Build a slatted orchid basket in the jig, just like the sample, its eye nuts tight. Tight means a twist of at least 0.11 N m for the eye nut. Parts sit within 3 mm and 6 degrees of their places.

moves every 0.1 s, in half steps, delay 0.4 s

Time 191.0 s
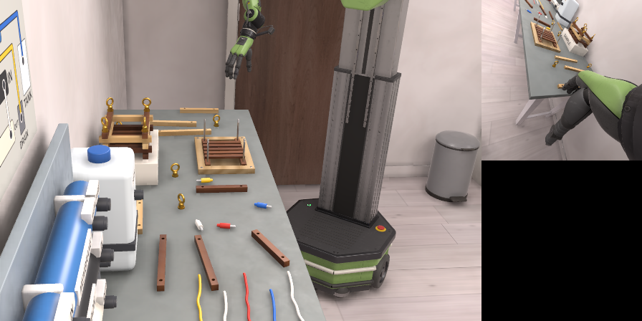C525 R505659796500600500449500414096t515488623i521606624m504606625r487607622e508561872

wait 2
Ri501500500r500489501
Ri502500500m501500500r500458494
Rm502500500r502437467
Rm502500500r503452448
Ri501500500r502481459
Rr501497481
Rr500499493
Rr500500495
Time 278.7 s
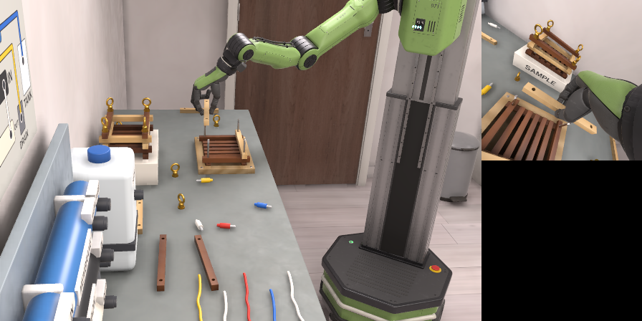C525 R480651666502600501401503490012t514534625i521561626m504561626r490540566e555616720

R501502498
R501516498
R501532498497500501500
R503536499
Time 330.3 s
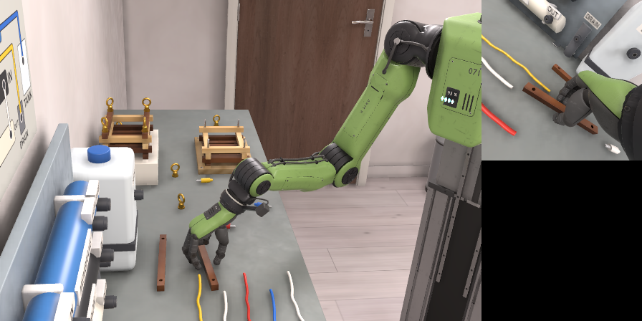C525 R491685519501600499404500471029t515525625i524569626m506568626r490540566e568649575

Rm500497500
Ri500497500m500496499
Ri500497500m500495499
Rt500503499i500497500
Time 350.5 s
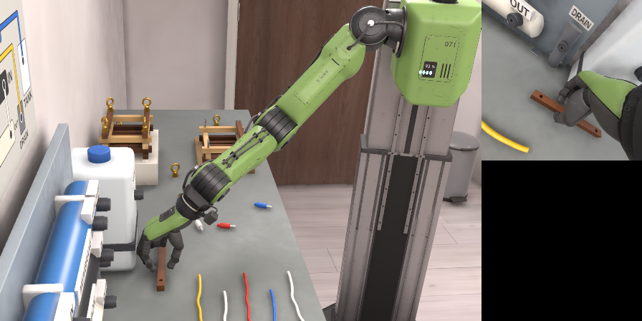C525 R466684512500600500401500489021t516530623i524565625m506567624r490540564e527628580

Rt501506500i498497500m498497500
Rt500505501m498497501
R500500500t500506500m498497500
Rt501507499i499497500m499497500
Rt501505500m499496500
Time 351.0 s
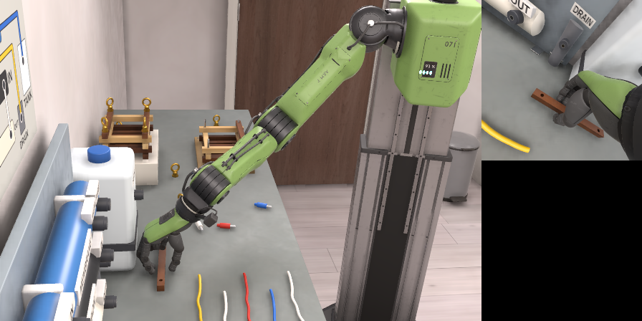C525 R466685512500600500401500489028t515525624i523568626m506568626r490540566e528628580

Ri500497500
Rt500502500i500497500m500496500
Rt500504499i500497500m501496499
Ri500497500m501496499
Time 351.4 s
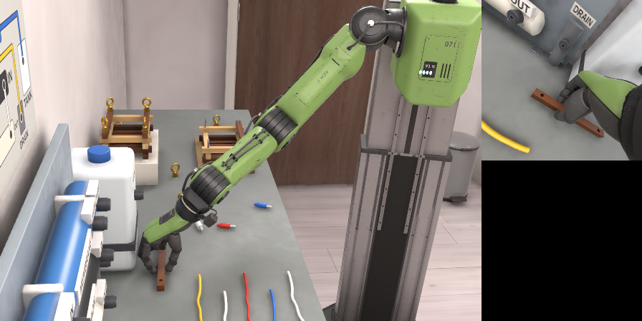C525 R466685512500600500401500489016t516533624i521564626m504564626r490540566e528628580

Rt499505499i500497500
hold
Ri500496500
R500496500t498504499i499494499
R502474499501500502500
R503448495503500503500
R513428479504494502500
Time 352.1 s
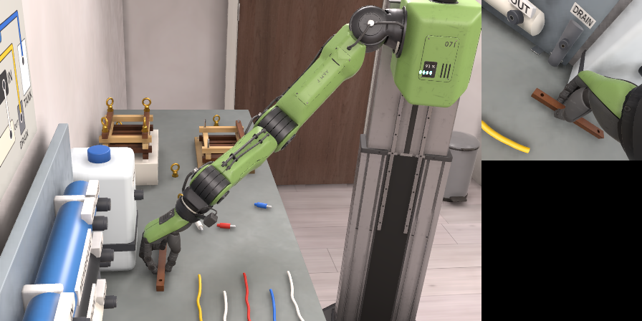C525 R466685512500600500401500489013t516534625i521562626m504561626r490540566e528628579

R526420460503488500500
R544430440503480497500
R557446427503472495500
R563460416501466494500
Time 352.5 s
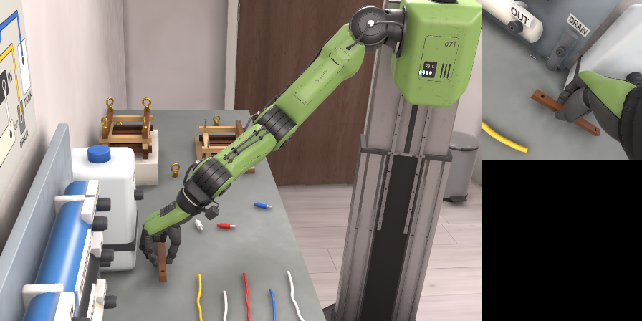C525 R466678511499600501401499488013t514533625i521560627m504561626r490540566e527628580

R566468414499466496500
R568470415499466496500
R568470415499464496500
R569466417497464497500
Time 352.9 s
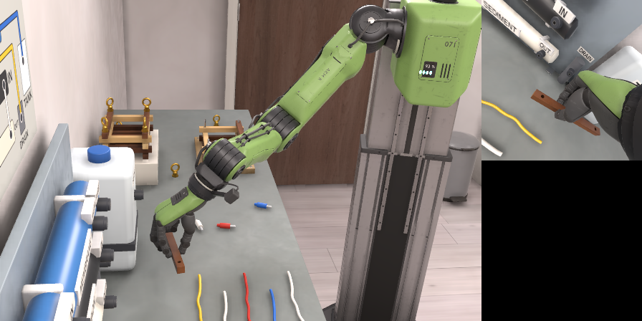C525 R476665498500600503404501472013t514533625i521560627m504561626r490540566e528626573

R569464420497466500500
R562464428496468501500
R552468441496474501500
R532480466496484501500
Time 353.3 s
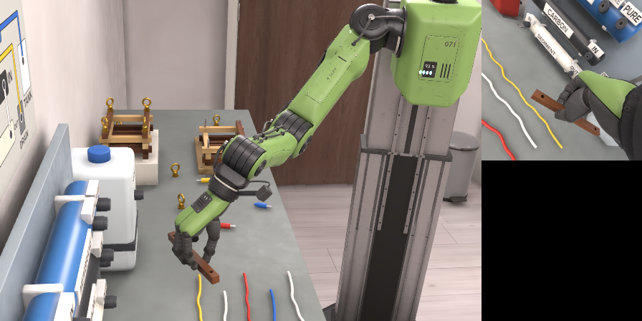C525 R491658480503600503415504448013t514533625i521560627m504561626r490540566e535624562

R513492487
hold
hold
hold
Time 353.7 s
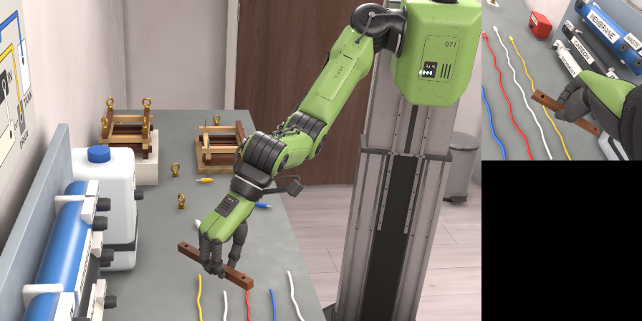C525 R503651467502600501427502431013t514533625i521560627m504561626r490540566e542620553

B495500495
B486500488
R501496504500500500500 B476500478
R499494511 B466501469
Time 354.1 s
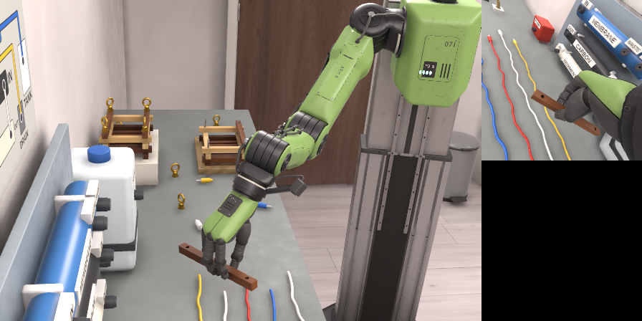C525 R503651466501600500428501430013t514533625i521560627m504561626r490540566e543620552

R499494508 B457502460
B449502454
B443503450
R501498501 B437503445
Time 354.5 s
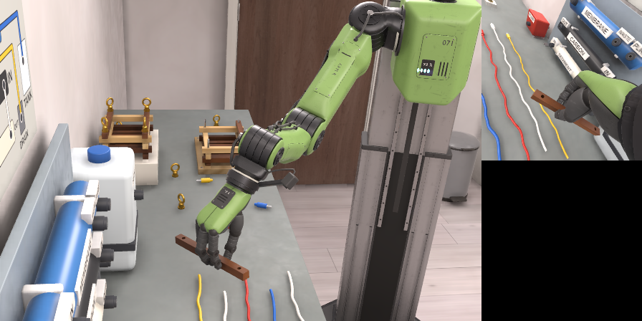C525 R498651478501600500425501433013t514533625i521560627m504561626r490540566e542620559

B434504442
B431504440
B430504439
B430504441
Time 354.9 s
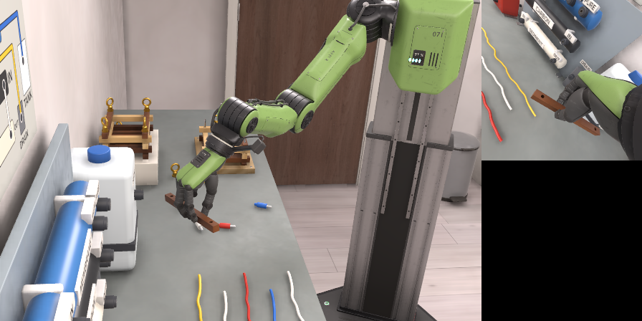C525 R484651520501600500417501445013t514533625i521560627m504561626r490540566e539620592

B432504441
R502498501 B436504444
B441503449
B448502456
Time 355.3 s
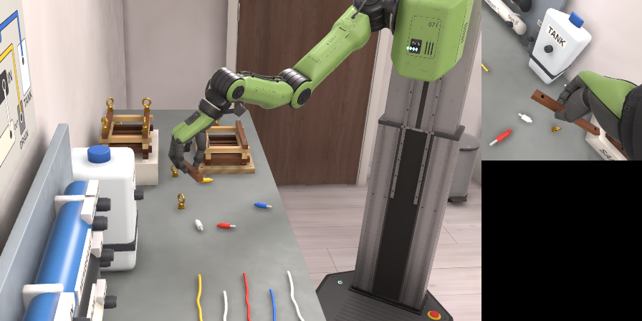C525 R475651576501600500408501461013t514533625i521560627m504561626r490540566e542620636

B455502462
R499502496 B464502468
B473501477
R499502498 B484501487
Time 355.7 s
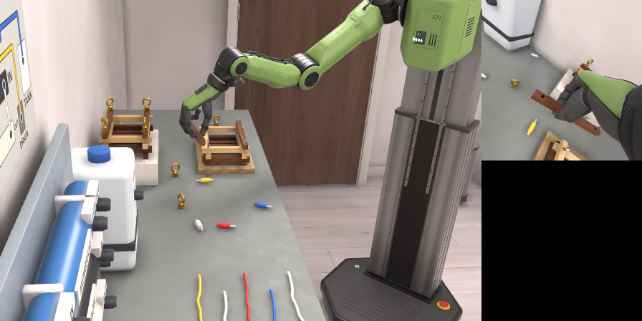C525 R476650627501600499403501476013t514533625i521560627m504561626r490540566e552620677

R498502493 B493501495
R498502493
hold
hold
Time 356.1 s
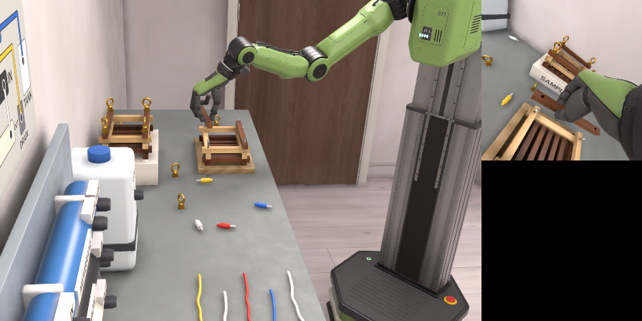C525 R481650654501600499401501484013t514533625i521560627m504561626r490540566e561620700

hold
hold
hold
hold
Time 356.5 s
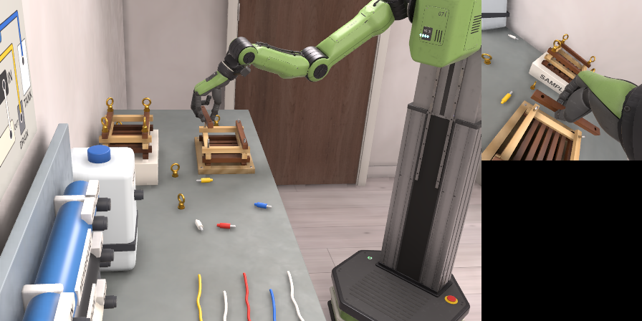C525 R481651654501600499401501485013t514533625i521560627m504561626r490540566e562620701

B500500501
B500500511
B500500528
R501500496 B500500543
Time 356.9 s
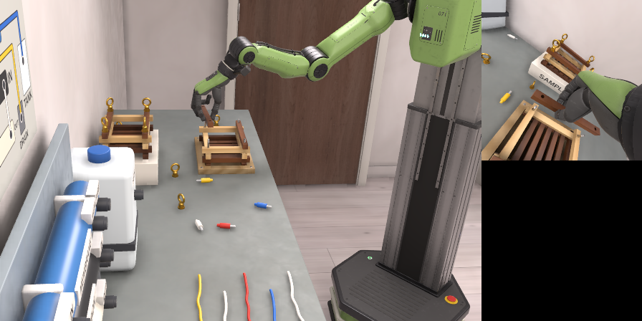C525 R481651655501600499401501485013t514533625i521560627m504561626r490540566e562620702

R502500494 B500500546
B500500537
B500500519
R500498506
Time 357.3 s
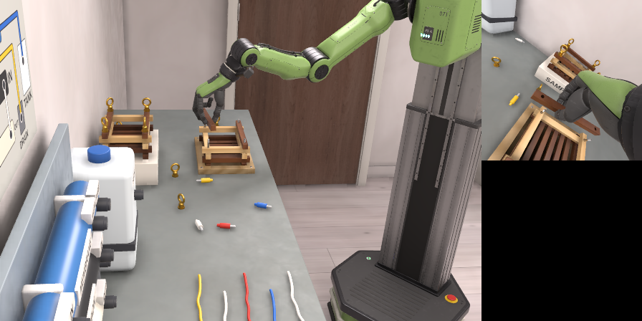C525 R484651645501600499402501480013t514533625i521560627m504561626r490540566e563620698

hold
hold
hold
hold
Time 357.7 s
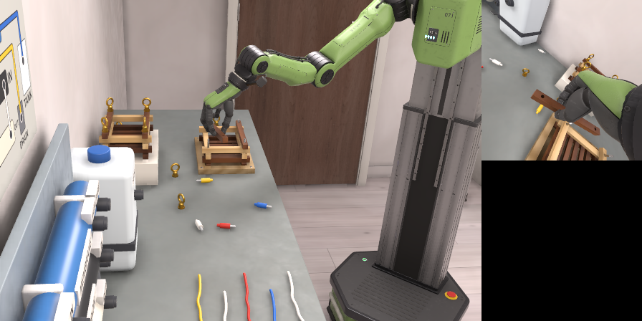C525 R490651628501600500404501471013t514533625i521560627m504561626r490540566e564620686

hold
hold
R493506521502504501500
R486512544504510502500
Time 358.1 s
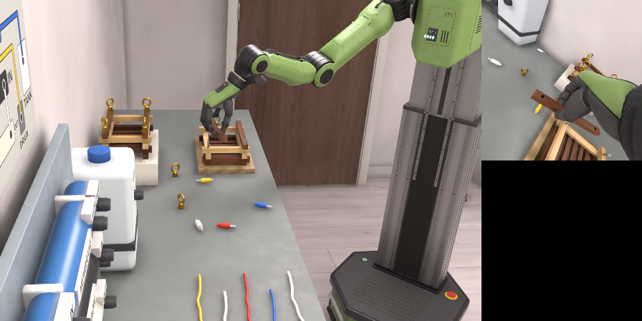C525 R490651629501600500404501471013t514533625i521560627m504561626r490540566e564620687

R480520563506514502500
R477522575506516500500
R475524579506518500500
R477520575506516502500
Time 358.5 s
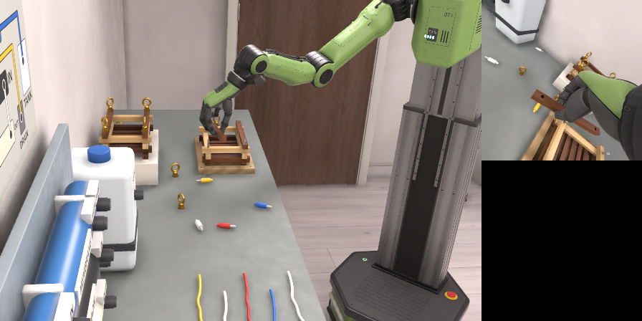C525 R489651632501600500404501473013t514533625i521560627m504561626r490540566e564620688

R483518560506512502500
R488512545504510502500
R494506526
R496502514502502501500
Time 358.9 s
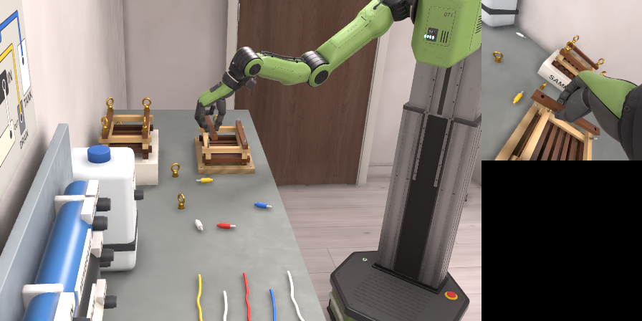C525 R484656647500600504401501485013t514533625i521560627m504561626r490540566e562623696

hold
hold
hold
R500500500
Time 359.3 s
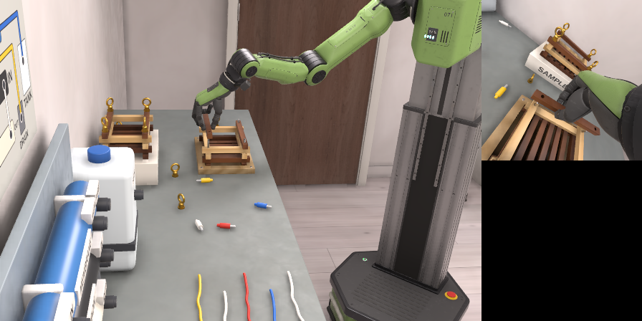C525 R481658655499600506400500491013t514533625i521560627m504561626r490540566e561624702

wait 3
R501502503
R500506504
R498504504
R499502502
R500504500
R500510500
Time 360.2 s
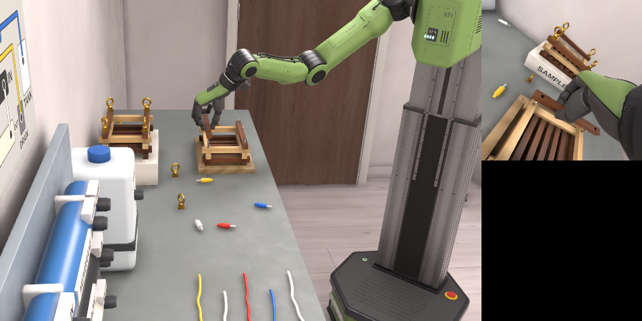C525 R481659656499600507400500491013t514533625i521560627m504561626r490540566e561624703

R500512500
R502512501
hold
hold
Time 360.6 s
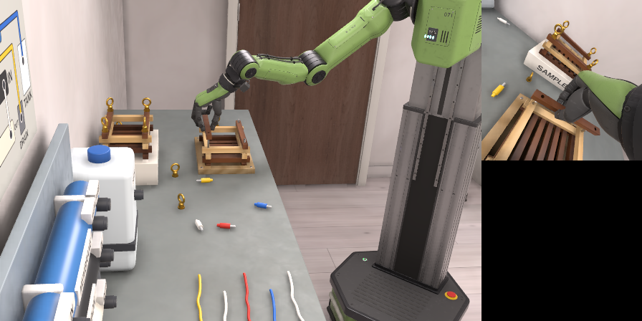C525 R481660656499600507400500491013t514533625i521560627m504561626r490540566e562624703

hold
hold
hold
R500492500
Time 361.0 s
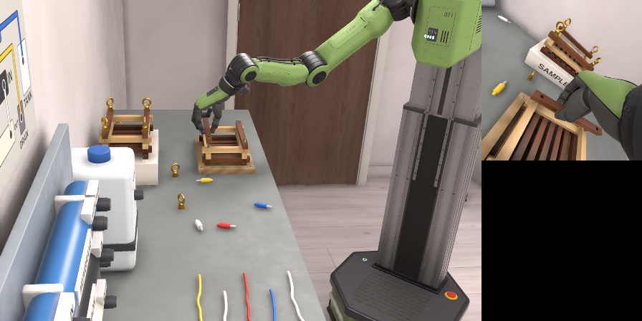C525 R481662656499600507400500491013t514533625i521560627m504561626r490540566e562624703

R500486500
R500482500
R500486500
R500490500501500498500
hold
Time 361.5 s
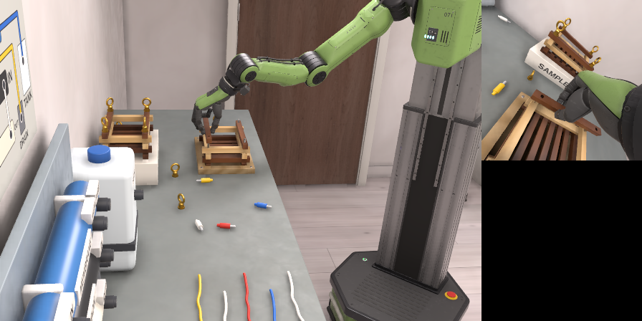C525 R481662656499600507400500491013t514533625i521560627m504561626r490540566e562624703

R500498500500500500500
hold
hold
hold
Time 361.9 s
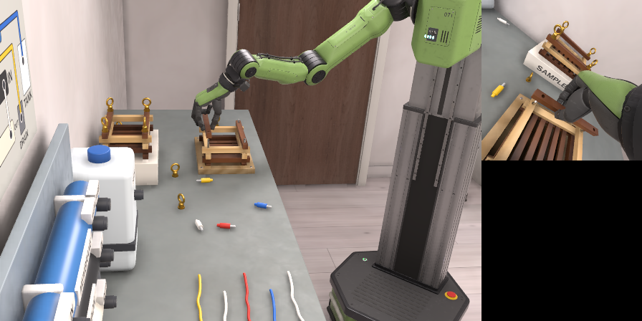C525 R481659656499600507400500491013t514533625i521560627m504561626r490540566e561623703

hold
R503502499502496501500
R503506499503494503500
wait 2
R498502499500500500500
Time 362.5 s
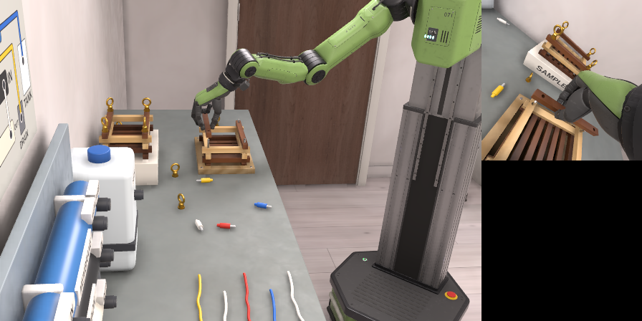C525 R481659656499600507400500491013t514533625i521560627m504561626r490540566e561623703

R500506500
R501510498
R501510498
R500510500
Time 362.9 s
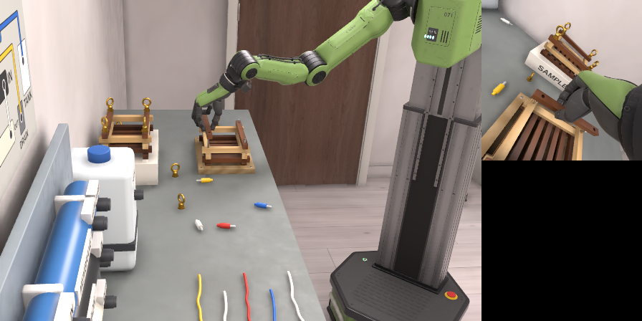C525 R481660656498600508401499488013t514533625i521560627m504561626r490540566e562624703

R500512500
hold
R502506501
R500500500500500500500
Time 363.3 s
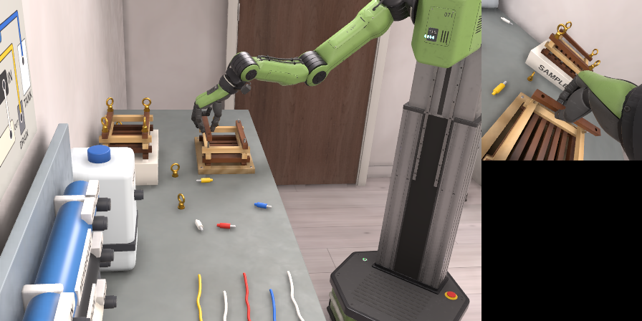C525 R481661656498600508401499488013t513533625i521560626m504561626r490540566e562624703

hold
hold
hold
R500492500
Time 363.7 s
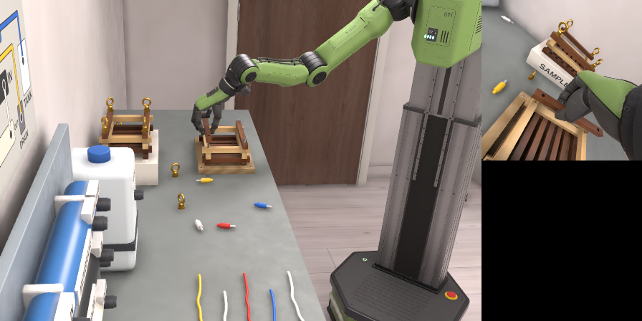C525 R481663656498600508401499488013t513532625i521560626m504561626r490540566e562625703

R502486501
R500482500
R500484500
R500488500500500500500
hold
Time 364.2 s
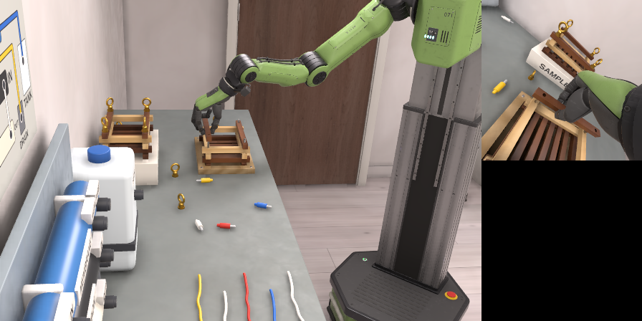C525 R481662656498600508401499488013t513532625i521560626m504561626r490540566e562625703

hold
hold
hold
hold
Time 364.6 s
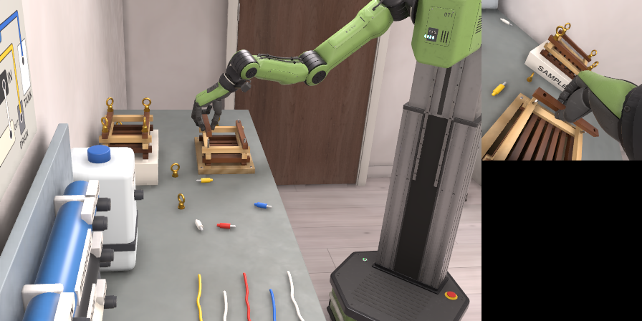C525 R481659656498600508401499489013t513532625i521559626m504561626r490540566e562624703

hold
R500498500
hold
R500504500
R500510500
R502514501
R502514501
R500514500
R500512500
hold
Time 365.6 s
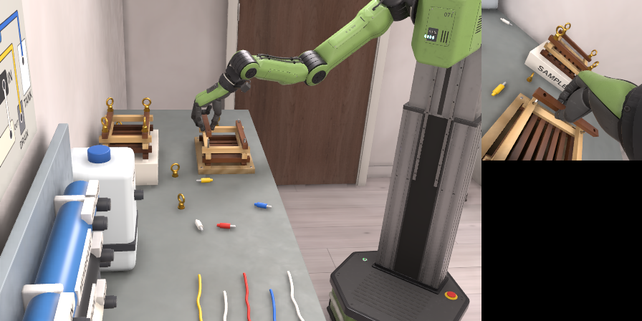C525 R481660656498600508401499488013t513532625i521559626m504561626r490540566e562624703

hold
hold
R500500500
hold
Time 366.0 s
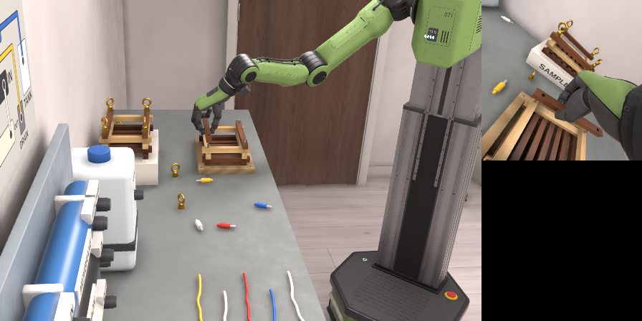C525 R481663656498600508401499488013t513532625i521560626m504560626r490540566e562625703

hold
R502510501500500500500
R504520502497500501500
R504524502
R501520503497502501500
hold
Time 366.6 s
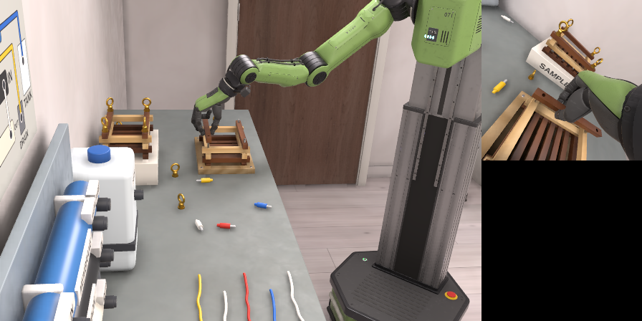C525 R481663656498600508401499488013t513532625i521560626m504560626r490540566e562625703

R502504501500500500500
hold
hold
Rt500502500i500498500m500499500
